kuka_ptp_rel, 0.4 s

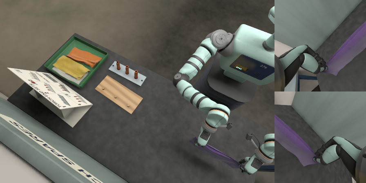R joints 68 29 -34 91 75 -121 90, 589 -92 203, 0 0 -100, 100 -1 0, 0, tips 13 24 105, 18 36 103, 3 37 104. L joints 62 24 -21 92 70 -126 81, 591 122 202, 0 0 -100, -100 1 0, 0, tips 13 -23 105, 17 -34 103, 4 -35 104. Torso joints 278. Base. Camera 844 -312 1028, -38 -20 -91, -50 87 2

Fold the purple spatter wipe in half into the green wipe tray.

R: PTP_REL {A1 -0.14, A2 0.17, A3 0.11, A4 0.17, A5 0.05, A6 0.06, A7 -0.08}
L: PTP_REL {A1 0.15, A2 -0.13, A3 -0.11, A4 -0.10, A5 -0.03, A6 -0.11, A7 0.14}
SET_base({forward -1.3, left -8.2, turn_left 0.00})
